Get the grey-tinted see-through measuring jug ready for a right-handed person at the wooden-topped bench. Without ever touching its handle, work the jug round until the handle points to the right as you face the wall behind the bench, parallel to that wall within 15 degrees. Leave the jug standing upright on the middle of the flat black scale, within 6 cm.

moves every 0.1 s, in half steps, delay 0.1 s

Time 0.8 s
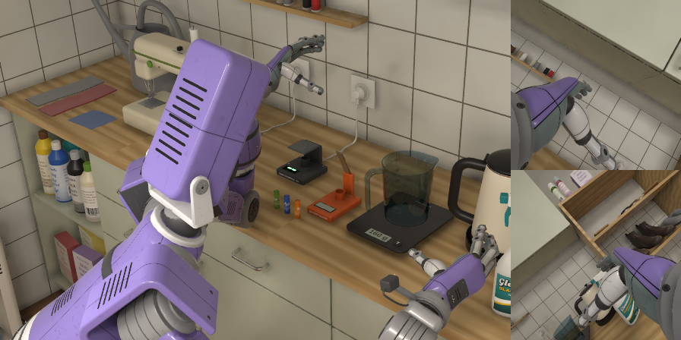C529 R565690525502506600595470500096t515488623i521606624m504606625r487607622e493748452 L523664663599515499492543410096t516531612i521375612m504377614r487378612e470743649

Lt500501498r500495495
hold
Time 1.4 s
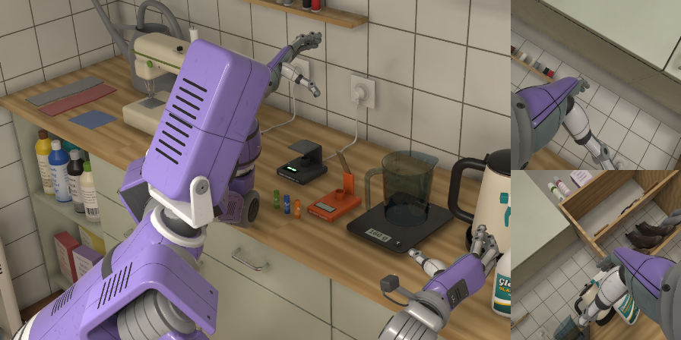C529 R565690525502506600595470500096t515488623i521606624m504606625r487607622e493748452 L523664663599515498492544410096t515536606i521371607m504370608r487369604e470743650

L540514486517514521500e514490501
L549518480523518526500e516486502
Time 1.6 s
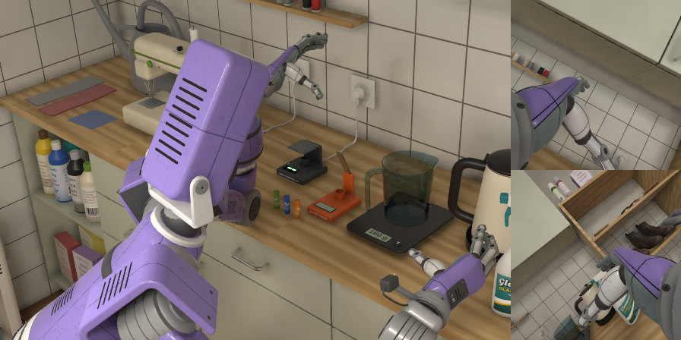C529 R565690525502506600595470500096t515488623i521606624m504606625r487607622e493748452 L527665662598522496486547413096t515536606i521371607m504370608r487369604e471742650

L556522475528522530500e520482503
L562526470534526535500e522478505
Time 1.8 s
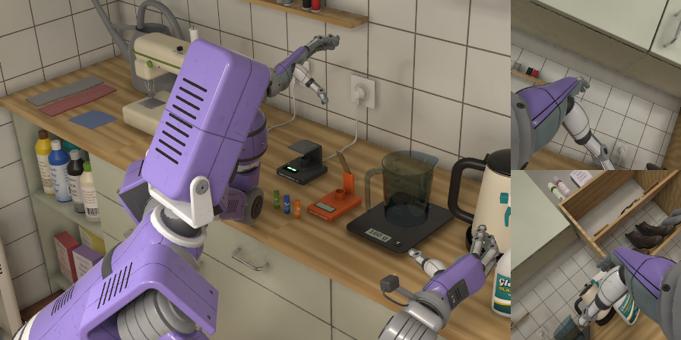C529 R565690525502506600595470500096t515488623i521606624m504606625r487607622e493748452 L532667660595531491475552418096t515536606i521371607m504370608r487369604e473741650

L563530466538532538500e523474506
L565534460544538541500e526470506
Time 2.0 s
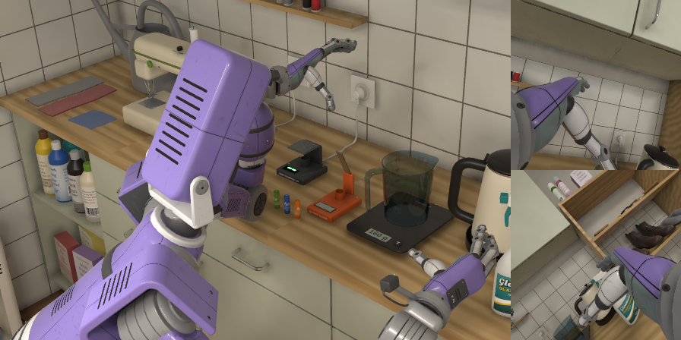C529 R565690525502506600595470500096t515488623i521606624m504606625r487607622e493748452 L538670657589544487461557427096t515536606i521371607m504370608r487369604e475738651

L564538459550542540500e526468506
L559542458554546538500e523466506
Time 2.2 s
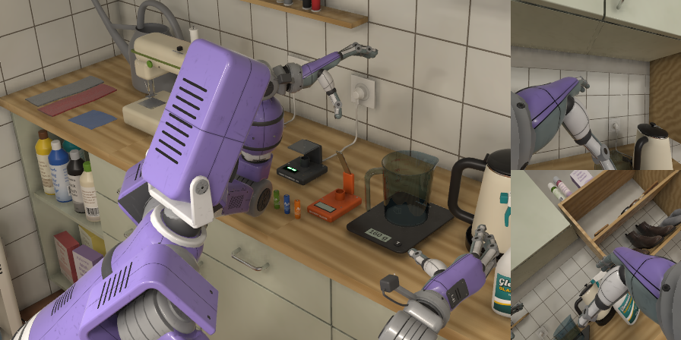C529 R565690525502506600595470500096t515488623i521606624m504606625r487607622e493748452 L545675652579559484443560444096t515536606i521371607m504370608r487369604e478735651

L554544458558552536500e523464506
L548544462561556533500e523462506
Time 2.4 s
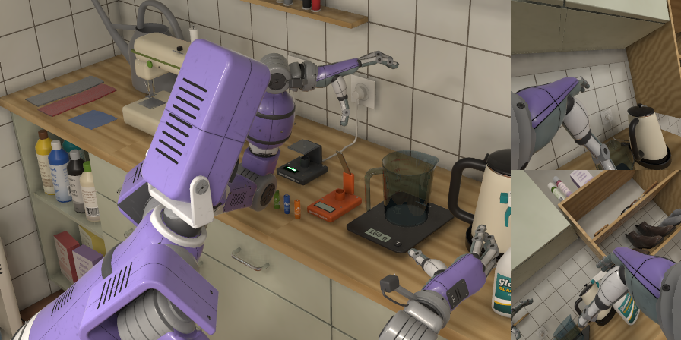C529 R565690525502506600595470500096t515488623i521606624m504606625r487607622e493748452 L551680648567573485427560467096t515536606i521371607m504370608r487369604e480731652

L542544467559558529500e521460506
L535544472558562526500e518458507
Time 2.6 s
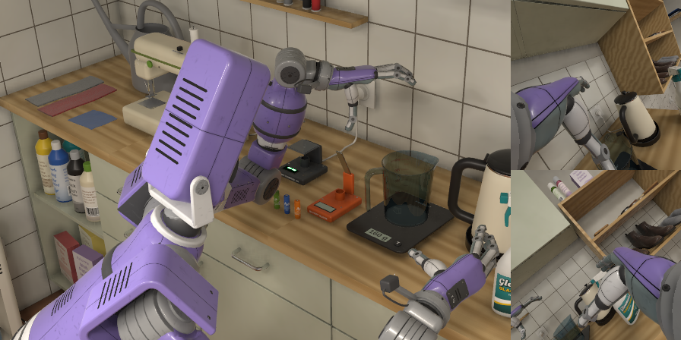C529 R565690525502506600595470500096t515488623i521606624m504606625r487607622e493748452 L555685644554584490416554496096t515536606i521371607m504370608r487369604e483727653

L527542478555566524500e515456507
L523540487551568520500e511458506
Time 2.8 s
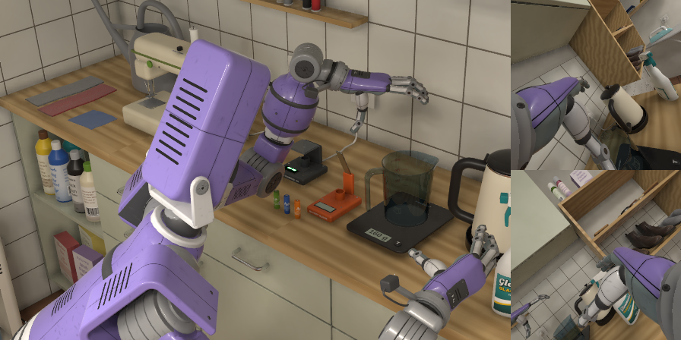C529 R565690525502506600595470500096t515488623i521606624m504606625r487607622e493748452 L559690641544590498413543525096t515536606i521371607m504370608r487369604e485722653

L517536495546566513500e508460506
L513534503541566510500e506462505
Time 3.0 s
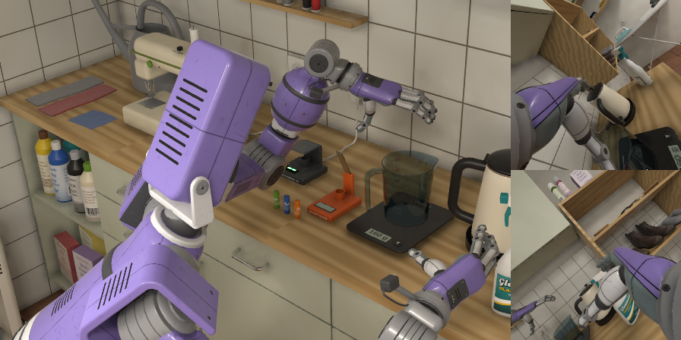C529 R565690525502506600595470500096t515488623i521606624m504606625r487607622e493748452 L561694640537593506420529553096t515536606i521371607m504370608r487369604e486717654

L509530507533564506500e502462507
L507526513529562502500e499462507
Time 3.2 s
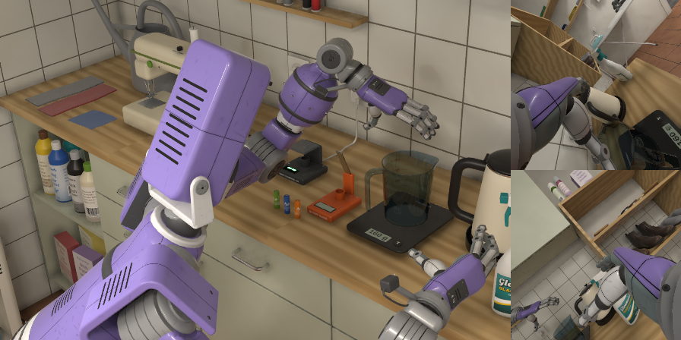C529 R565690525502506600595470500096t515488623i521606624m504606625r487607622e493748452 L563699640535593512440513579096t515536606i521371607m504370608r487369604e487711655

L502522520524558499500e497464508
L500518523518554497500e492468507
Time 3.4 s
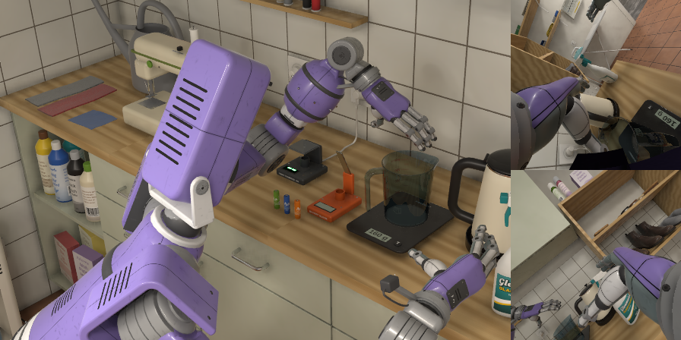C529 R565690525502506600595470500096t515488623i521606624m504606625r487607622e493748452 L563701642538592513459504591096t515536606i521371607m504370608r487369604e487707656

L498514524513548493500e496474505
L498512524509542492500e496474505
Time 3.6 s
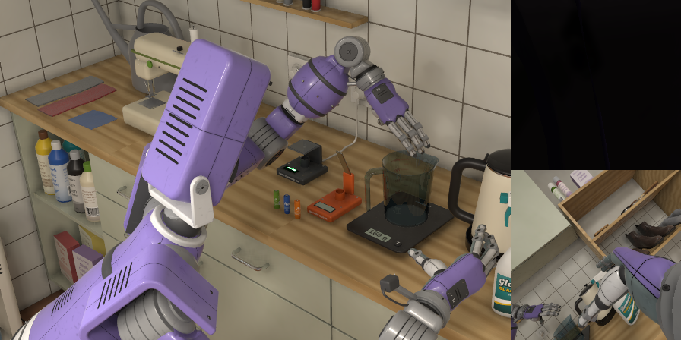C529 R565690525502506600595470500096t515488623i521606624m504606625r487607622e493748452 L563703644540591512473500596096t515536606i521371607m504370608r487369604e487705656

L498510524506538489500e495474506
L496506525504534488500e493480505
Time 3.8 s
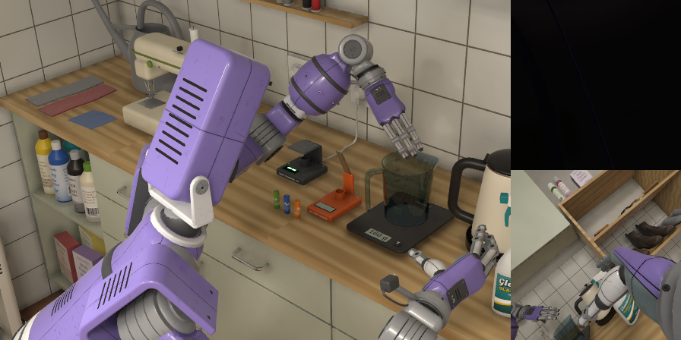C529 R565690525502506600595470500096t515488623i521606624m504606625r487607622e493748452 L563704647546589507492496600096t515536606i521371607m504370608r487369604e486702657

L497504520503528490500e496484502
L496502517502520491500e495486503
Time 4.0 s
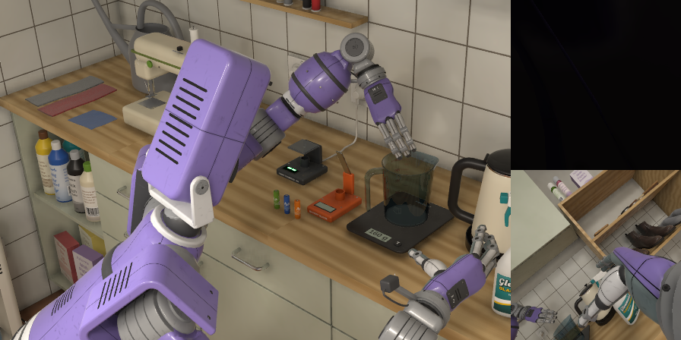C529 R565690525502506600595470500096t515488623i521606624m504606625r487607622e493748452 L563705649549587503502496600096t515536606i521371607m504370608r487369604e486701657

L498502516502516491500e493492502
L497502513501512493500e496494502
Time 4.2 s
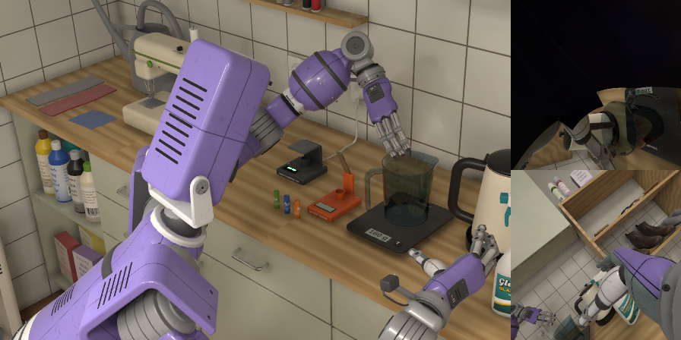C529 R565690525502506600595470500096t515488623i521606624m504606625r487607622e493748452 L563705651553585499511495599096t515536606i521371607m504370608r487369604e485699657

L498500509501508496500e496492502
hold
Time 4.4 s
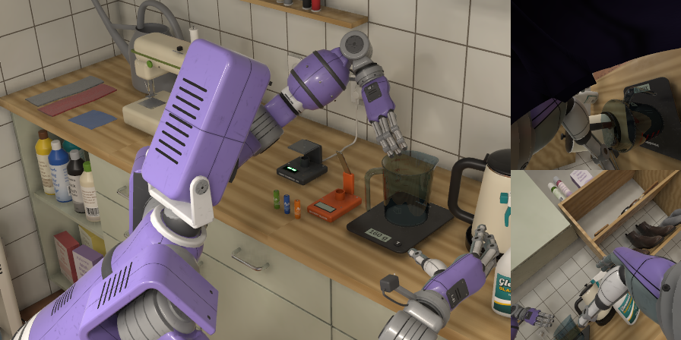C529 R565690525502506600595470500096t515488623i521606624m504606625r487607622e493748452 L563705652555583496515494599096t515536606i521371607m504370608r487369604e485698658

hold
hold
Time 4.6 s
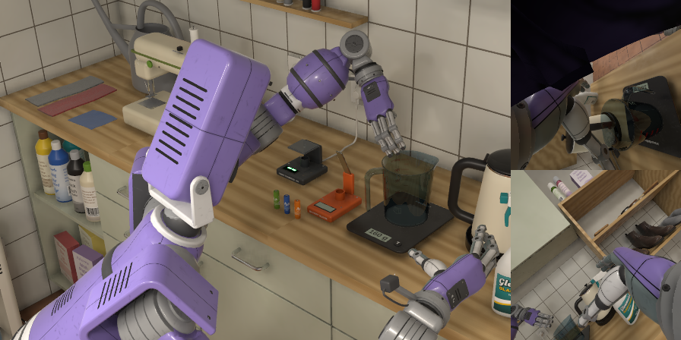C529 R565690525502506600595470500096t515488623i521606624m504606625r487607622e493748452 L563705652555583496516494599096t515536606i521371607m504370608r487369604e484698658

L503514500t500499501i500500501r500502502
L508530499498500499500t500496503i500502502m500502501
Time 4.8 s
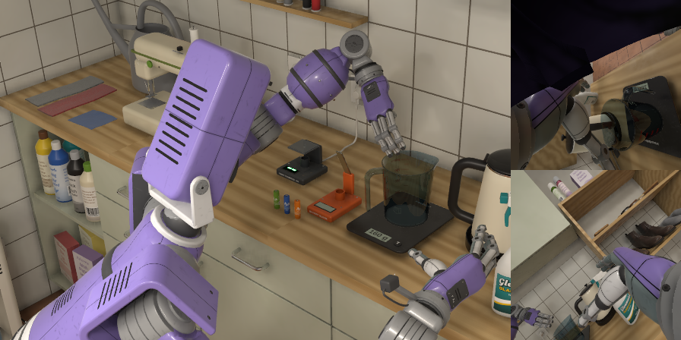C529 R565690525502506600595470500096t515488623i521606624m504606625r487607622e493748452 L563705652555583496516494599096t515536606i521371607m504370608r487369604e484698658

L513542500t500499501i500501501m500501500
L516548500t500497503i500503502m500502501
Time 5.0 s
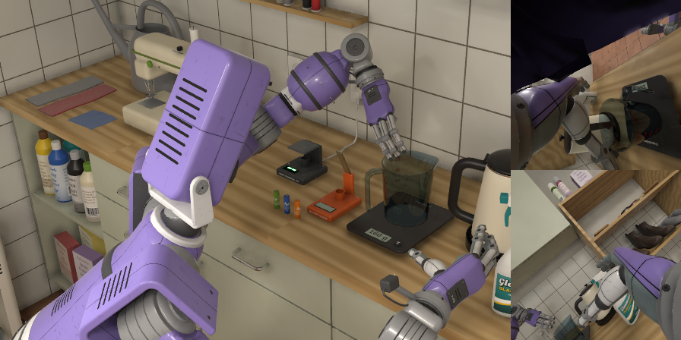C529 R565690525502506600595470500096t515488623i521606624m504606625r487607622e493748452 L563708652555583496516494599096t515535607i521371608m504370609r487371606e484699658

L517552501t500494505i500504503m500502502
L516552500t500500501i500501502m500501502r500502502
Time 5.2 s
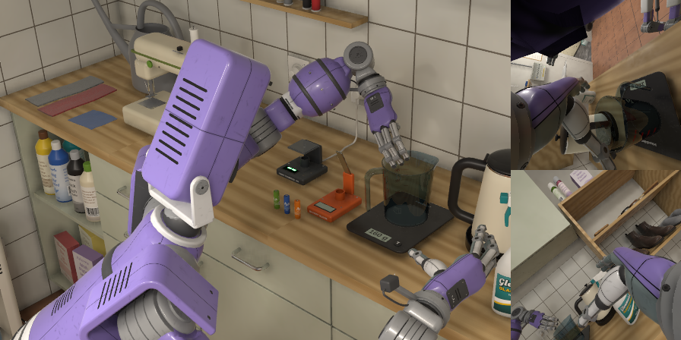C529 R565690525502506600595470500096t515488623i521606624m504606625r487607622e493748452 L565713652556583496516494599096t515534608i521372608m504371609r487371606e484701658

L513544500t500501500i500499500m500499500r500503503
L511534499500498500500t500498501i500502501m500501501r500506505
